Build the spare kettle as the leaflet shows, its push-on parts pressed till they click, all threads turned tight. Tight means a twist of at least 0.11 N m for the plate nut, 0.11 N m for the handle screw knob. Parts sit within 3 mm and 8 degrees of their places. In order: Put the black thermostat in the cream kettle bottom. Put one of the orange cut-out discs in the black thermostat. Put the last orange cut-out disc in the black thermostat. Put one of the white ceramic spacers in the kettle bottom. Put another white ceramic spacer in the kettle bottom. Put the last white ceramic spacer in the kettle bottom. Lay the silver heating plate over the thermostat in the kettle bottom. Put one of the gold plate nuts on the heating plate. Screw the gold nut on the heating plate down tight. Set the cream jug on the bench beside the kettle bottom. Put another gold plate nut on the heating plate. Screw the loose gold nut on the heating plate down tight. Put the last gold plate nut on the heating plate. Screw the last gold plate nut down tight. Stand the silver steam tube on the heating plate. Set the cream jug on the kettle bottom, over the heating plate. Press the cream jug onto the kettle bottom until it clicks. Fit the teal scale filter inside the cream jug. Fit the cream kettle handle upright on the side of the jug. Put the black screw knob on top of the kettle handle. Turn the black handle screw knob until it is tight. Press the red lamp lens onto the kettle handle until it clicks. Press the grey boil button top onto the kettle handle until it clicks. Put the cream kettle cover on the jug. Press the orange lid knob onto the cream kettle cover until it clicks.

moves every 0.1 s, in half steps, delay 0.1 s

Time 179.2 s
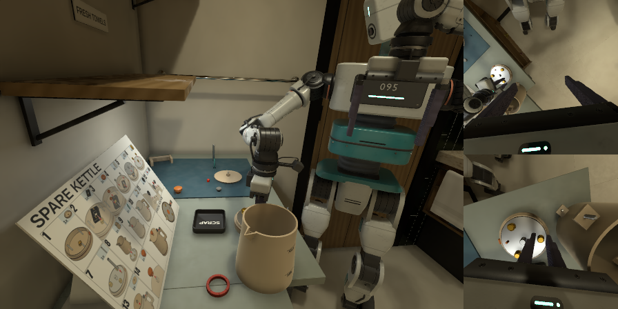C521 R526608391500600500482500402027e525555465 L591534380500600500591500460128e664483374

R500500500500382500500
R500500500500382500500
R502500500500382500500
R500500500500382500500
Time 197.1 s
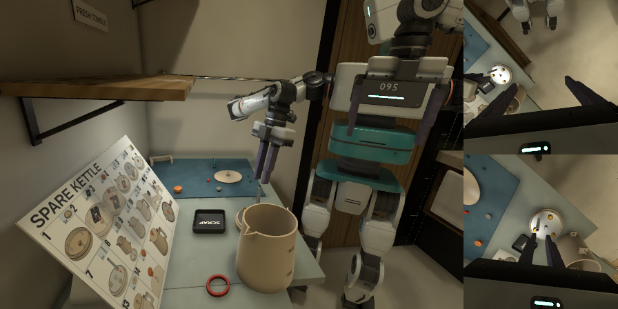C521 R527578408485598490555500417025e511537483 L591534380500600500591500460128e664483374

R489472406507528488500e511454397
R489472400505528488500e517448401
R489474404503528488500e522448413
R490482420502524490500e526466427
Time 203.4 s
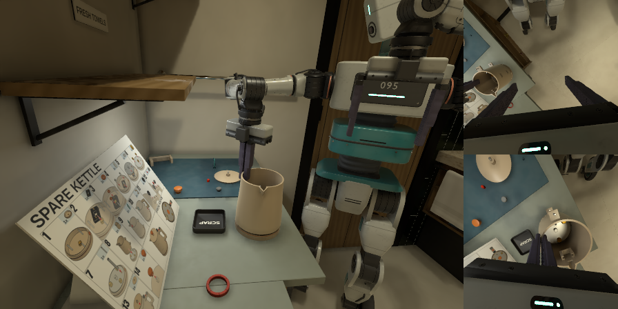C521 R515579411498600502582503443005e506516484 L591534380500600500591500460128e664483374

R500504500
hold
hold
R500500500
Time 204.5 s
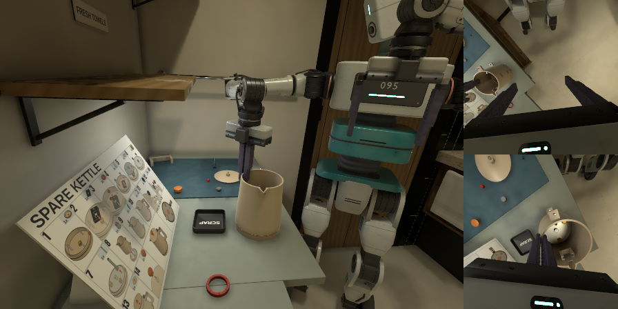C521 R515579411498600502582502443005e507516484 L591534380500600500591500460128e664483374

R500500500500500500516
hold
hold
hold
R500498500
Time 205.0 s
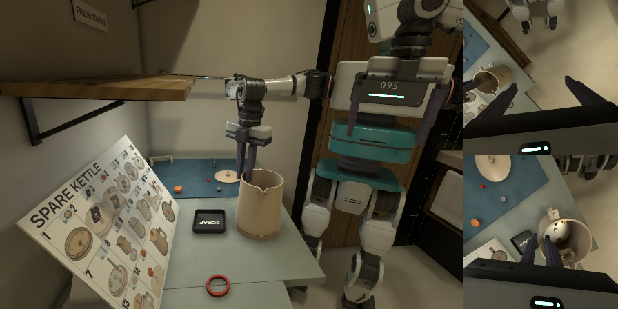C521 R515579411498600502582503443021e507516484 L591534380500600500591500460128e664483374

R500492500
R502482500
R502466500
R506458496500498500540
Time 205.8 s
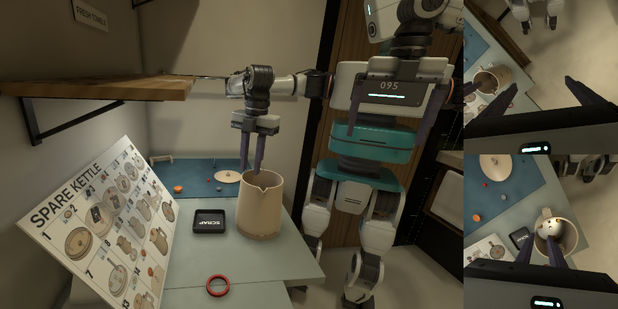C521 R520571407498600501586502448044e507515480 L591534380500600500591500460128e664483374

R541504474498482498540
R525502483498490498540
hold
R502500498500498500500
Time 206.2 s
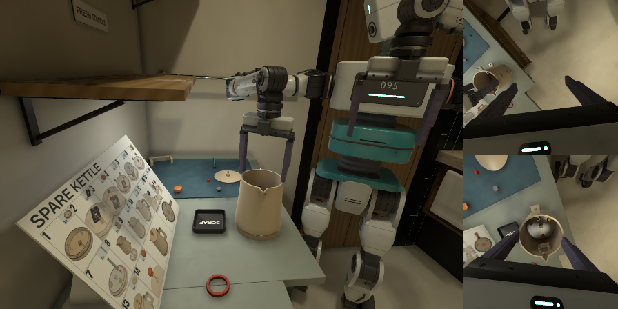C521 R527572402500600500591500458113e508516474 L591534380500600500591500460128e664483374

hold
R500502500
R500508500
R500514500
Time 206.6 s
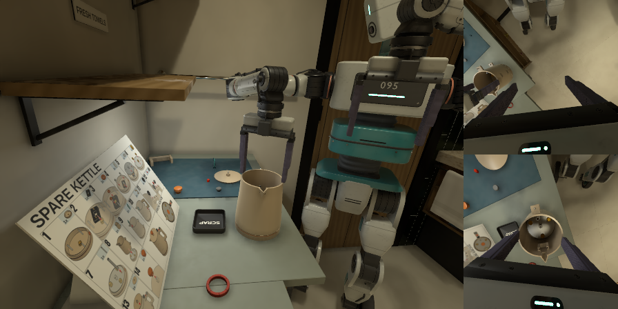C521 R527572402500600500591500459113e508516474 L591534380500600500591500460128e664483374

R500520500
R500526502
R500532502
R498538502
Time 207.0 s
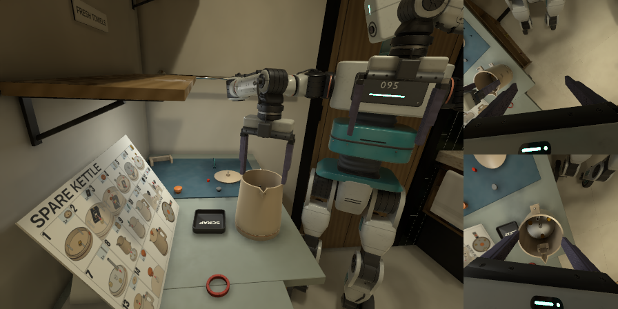C521 R527573402499600499591500459113e508516474 L591534380500600500591500460128e664483374

hold
hold
hold
R500530500
R500522500
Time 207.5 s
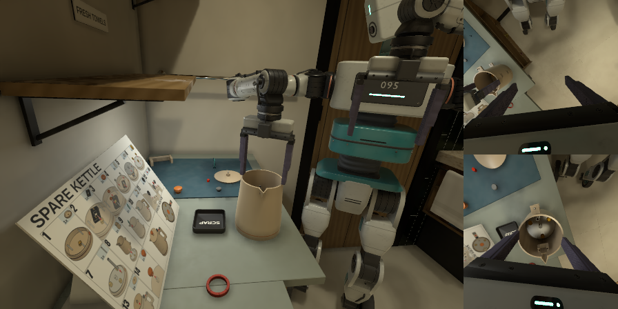C521 R527573402500600499591500459113e508517474 L591534380500600500591500460128e664483374

R498510500
R500496500502500500460
R500484502502502500460
R500470504502504500460e498484502
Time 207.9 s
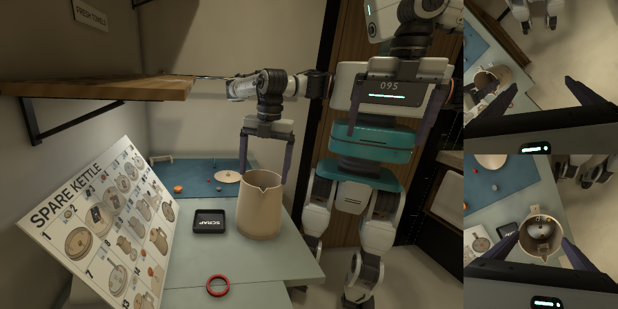C521 R527573402500600501591500459113e508517474 L591534380500600500591500460128e664483374

R499458516504510498460e498476502
R496458532508516496461
R491480561512522493500
R488506587514526491500
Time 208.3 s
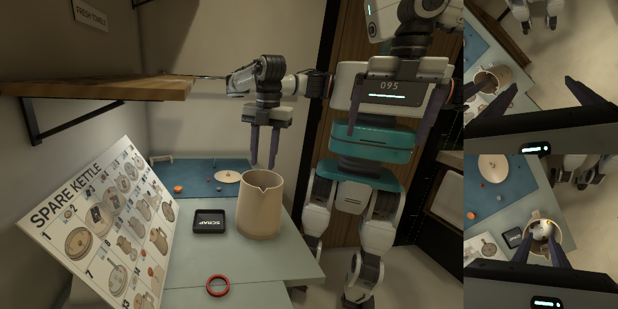C521 R527565407503600505587500450042e507513475 L591534380500600500591500460128e664483374

R485526605515528489500
R482536613517532487500
R476542613517532485500
R467544610513528485500
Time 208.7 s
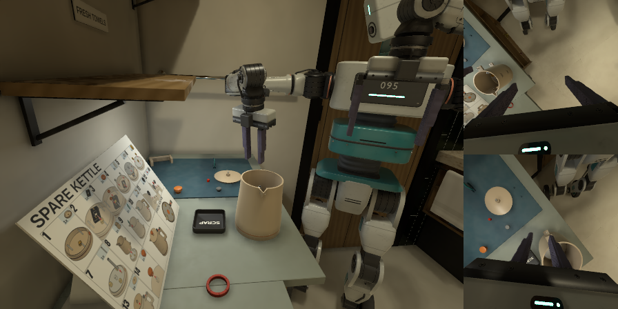C521 R523571431513598514573500432042e506513492 L591534380500600500591500460128e664483374

R459548602508518492500
R451552599504506498500
R445554595
R440554591
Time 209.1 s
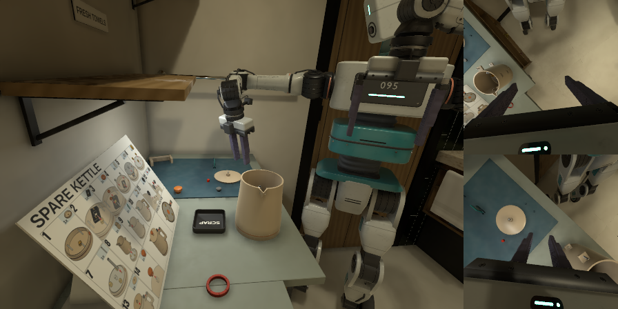C521 R513581453521596517566500424042e510511513 L591534380500600500591500460128e664483374

R440554591
R438550593
R441544595504508496500
R443536599508520492500e511496521
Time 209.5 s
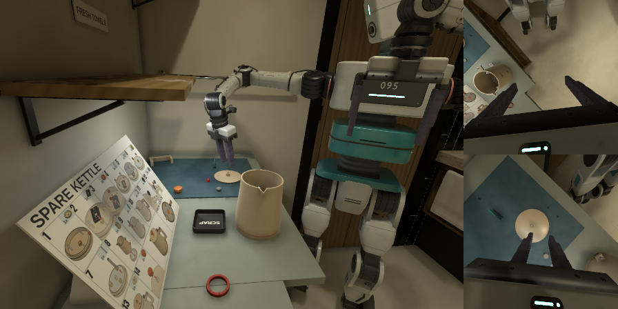C521 R500593473521596518565499424042e515506526 L591534380500600500591500460128e664483374

R447524603513534483500
R453510604517546475500
R459500600515548473500
R462496592513546473500
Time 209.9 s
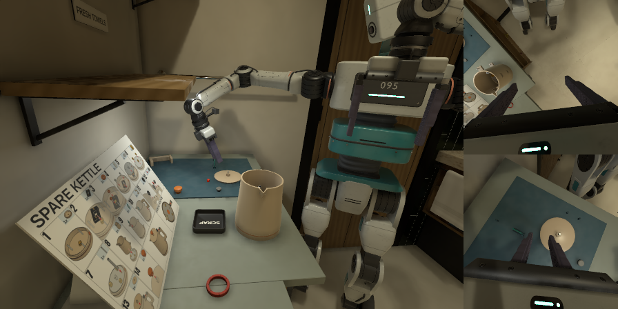C521 R489597496541589518541499409042e516506527 L591534380500600500591500460128e664483374

R470502574509538478500
R477512553505530484500
R487520529504520490500
R494524510504512494500
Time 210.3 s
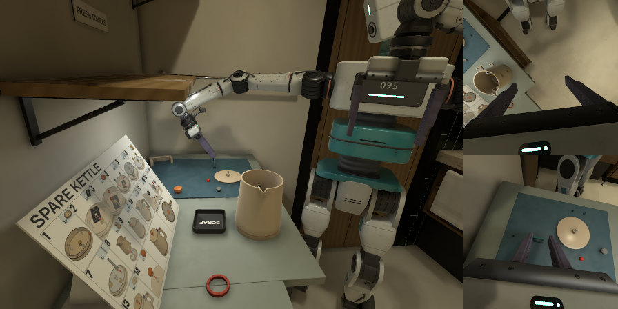C521 R484598510558581508515499401042e512512519 L591534380500600500591500460128e664483374

R498518502
hold
hold
hold
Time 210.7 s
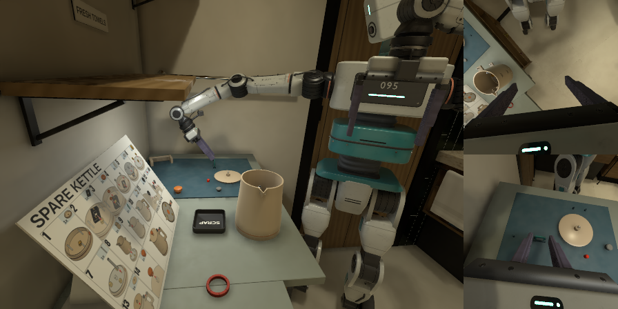C521 R483601511560579507512500401042e510516514 L591534380500600500591500460128e664483374

hold
R500508500
R500518502
R500526502
R500528502
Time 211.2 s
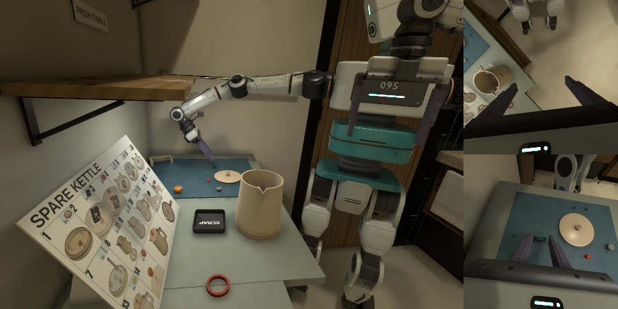C521 R483603511560580507512500401042e510517513 L591534380500600500591500460128e664483374

R500518502
R500508500500500500460
R500502500500500500460
R500500498500500500460
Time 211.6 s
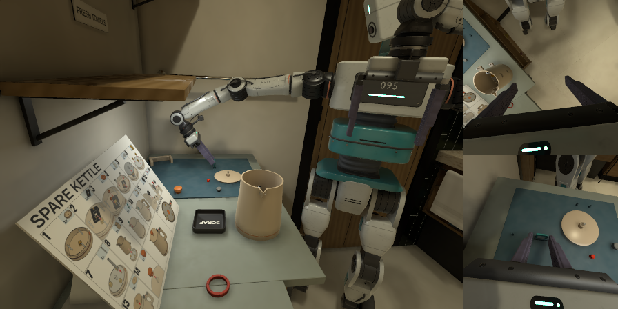C521 R483607511560580507512500401042e510519511 L591534380500600500591500460128e664483374

R500500498500500500462
hold
R500500500
R500498500
R500488500
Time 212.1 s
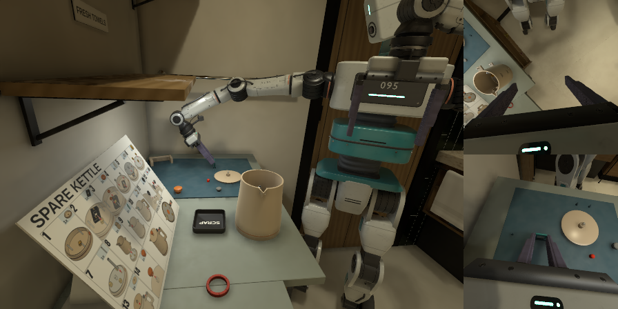C521 R483607511560579507512500401029e510519510 L591534380500600500591500460128e664483374

R500474500500496500500
R504458498500478500500
R508450492500458500500
R513454473500440500500
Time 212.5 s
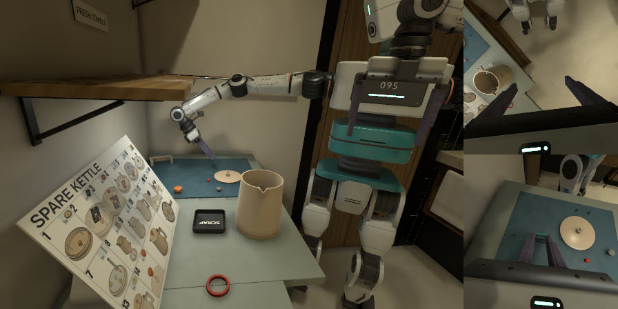C521 R484600510559580514523500403029e510515514 L591534380500600500591500460128e664483374

R518462453500428500500
R521472441500424498500
R523478437500424498500
R523478435500424498500
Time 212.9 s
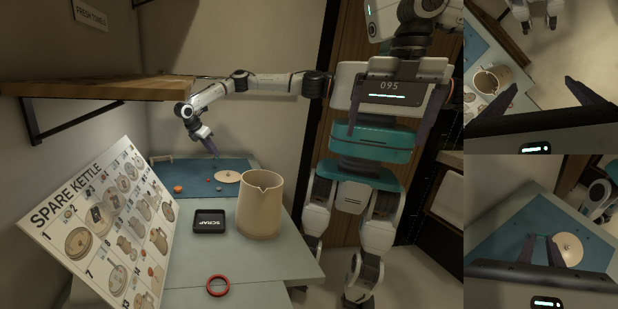C521 R488592500543580542570500429029e511511518 L591534380500600500591500460128e664483374

R521476435500424500500
R519474433500426500500
R519470433500426498500
R519468433500424498500
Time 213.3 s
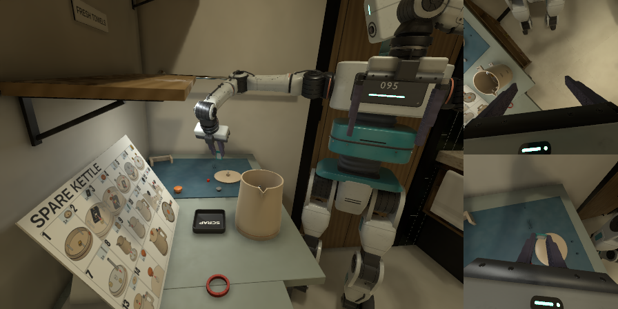C521 R492587485512580559598501479029e510512514 L591534380500600500591500460128e664483374

R517466433500426498500e490500468
R513468439502436498500e490488468 Le502496500
R511472447502444500500e491484472
R511470447500444500500e495482476 Le500500502
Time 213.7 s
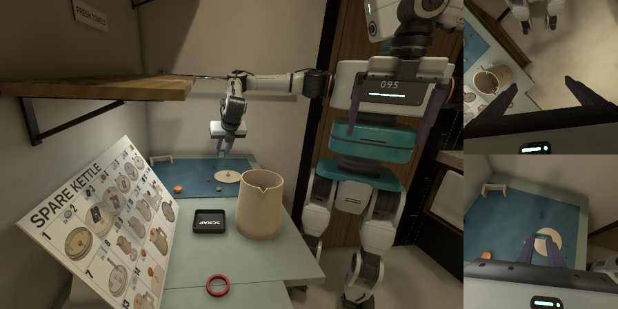C521 R495580472482580558595500530029e508512507 L591534380500600500591500460128e664482374

R515466439500436498500e495478476
R517460431500430498500e497480476 Le500508498
R518458427500426500500e497484478
R518458425500424500500e499488482
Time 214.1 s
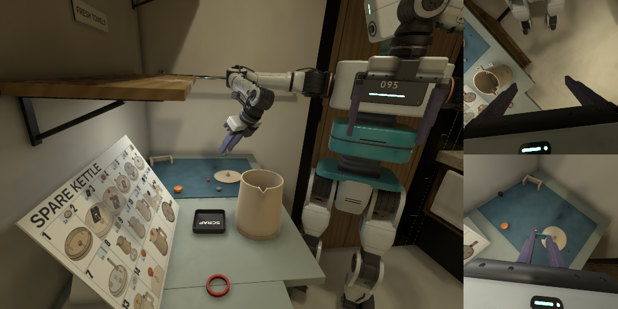C521 R498572458456580542569500573029e507508502 L591534380500600500591500460128e664482374

R522460423500424500500
R524464421498426500500
R526468417500424498500
R528474415500424498500
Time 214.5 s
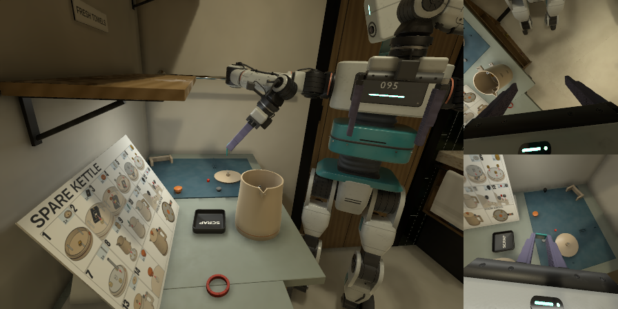C521 R503563441440580511518500598029e507505499 L591534380500600500591500460128e664483374

R532480414500424500500
R534484414498424500500
R536492412498424500500
R538502412500424500500
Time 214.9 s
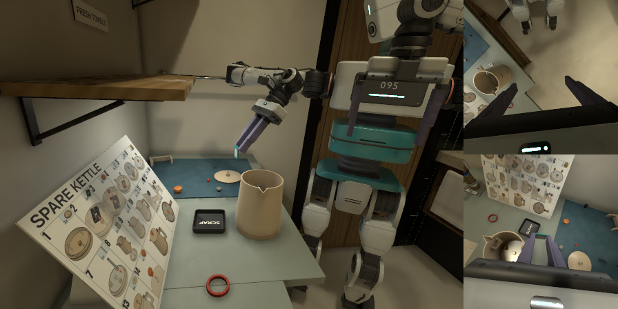C521 R511559422444580477461500592029e507505500 L591534380500600500591500460128e664483374

R542512414500422500500
R542518418498422498500
R542520420498422498500e505502516
R540522424500424498500
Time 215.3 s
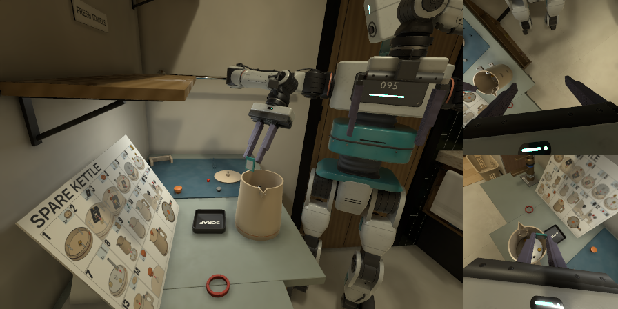C521 R520562403466580450417500556029e507506503 L591534380500600500591500460128e664483374

R533532440500434498500
R524542463500446498500
R513538483498464500500
R504526496498482500500
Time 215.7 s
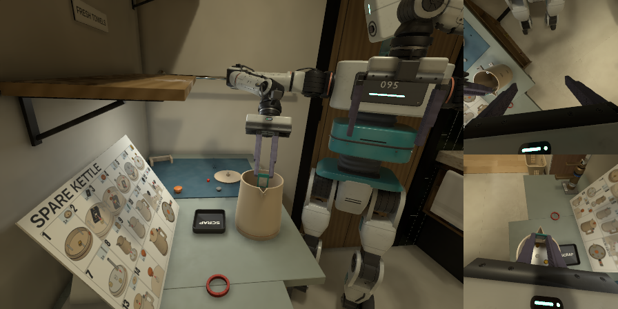C521 R526568392492580440401500513029e507507503 L591534380500600500591500460128e664483374

R500514500
hold
hold
hold
hold
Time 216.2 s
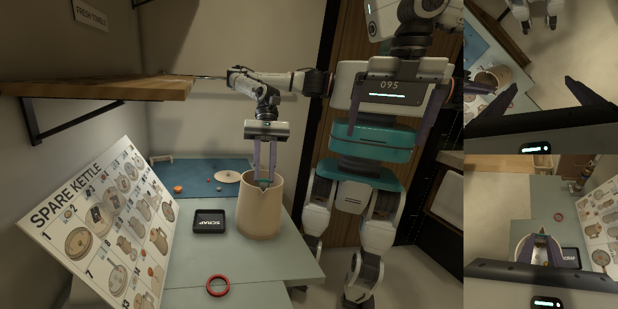C521 R527571392495579439400500508029e507508504 L591534380500600500591500460128e664483374

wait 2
R500504500502498500500
R500508500
R500512502
R500516502
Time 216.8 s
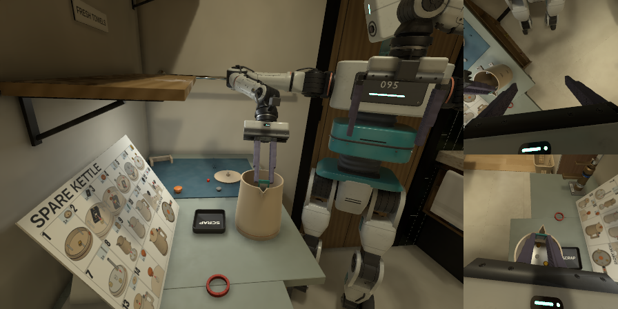C521 R527572392495580440400500507029e507508503 L591534380500600500591500460128e664483374

R500526502
R500538502
R500552504
R500562506
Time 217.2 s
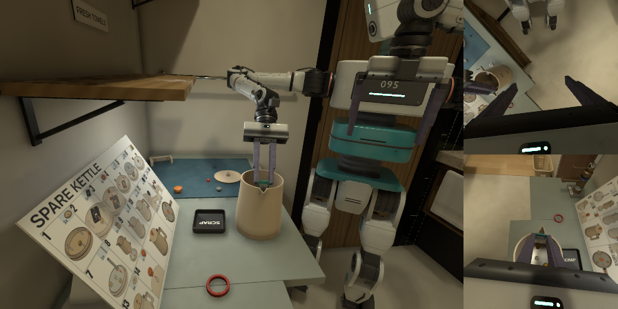C521 R526572391495577436400500507029e508508504 L591534380500600500591500459128e664483374

R502568508
R505568512516498497500
hold
hold
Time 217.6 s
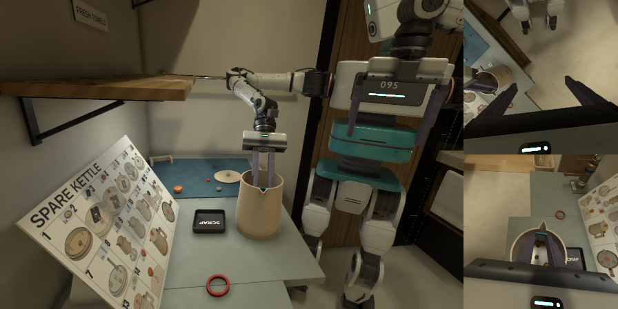C521 R526579392495579438400499507029e507509503 L591534380500600500591500460128e664483374

hold
hold
hold
hold
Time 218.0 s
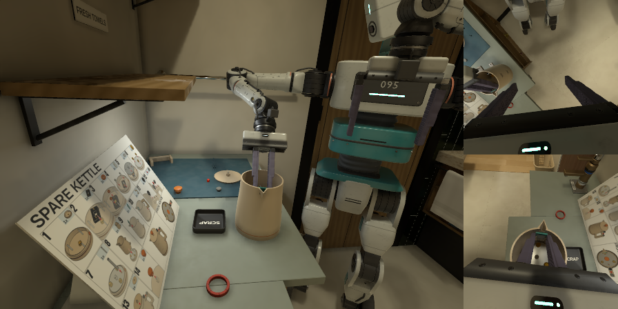C521 R526579392495578438400499507029e507509503 L591534380500600500591500460128e664483374

hold
hold
hold
hold
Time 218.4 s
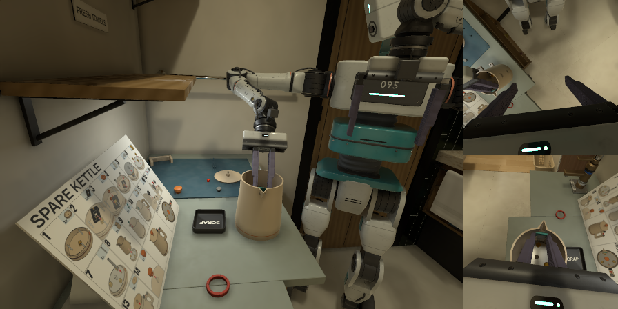C521 R526579392495578438400499507029e507509503 L591534380500600500591500460128e664483374

hold
hold
hold
hold
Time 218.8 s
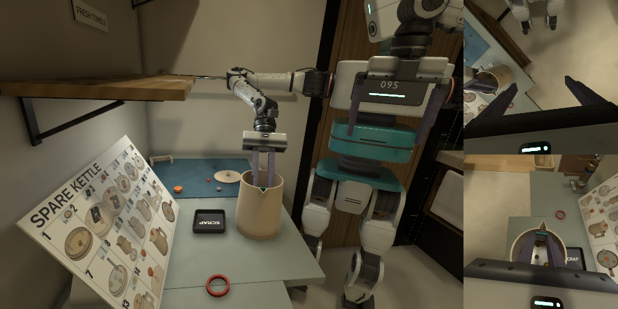C521 R526579392495578438400499507029e507509503 L591534380500600500591500460128e664483374

hold
hold
hold
hold
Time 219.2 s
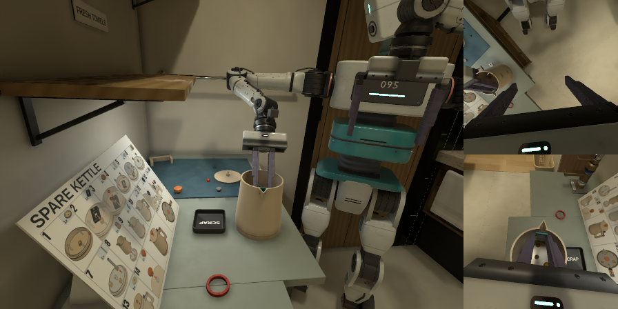C521 R526579392495578438400499507029e507509503 L591534380500600500591500460128e664483374

hold
R502514504
R502510504
R502506504
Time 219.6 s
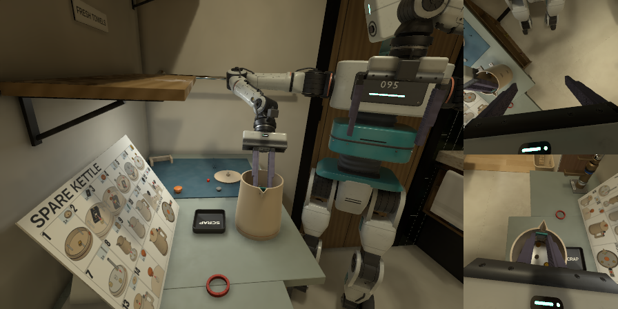C521 R526579392495579438400499507029e507509503 L591534380500600500591500460128e664483374

R502502504504500498510
R502502502502500498505
hold
hold
